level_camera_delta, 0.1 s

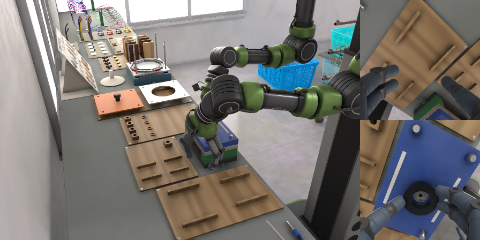R 95 612 992, 0 100 0, 64 0 77, 42, tips 0 -29 145, 12 30 146, -12 30 147. L 45 570 719, 0 100 0, -82 0 57, 61, tips 0 40 146, 12 -39 147, -12 -39 146. Base. Camera 737, -1 52 85, 100 3 0

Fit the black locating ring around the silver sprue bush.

R500507500500500500485t500512497i500491499m500489498 L500500500500500500501t500501500i500500500m500501500 B500500500
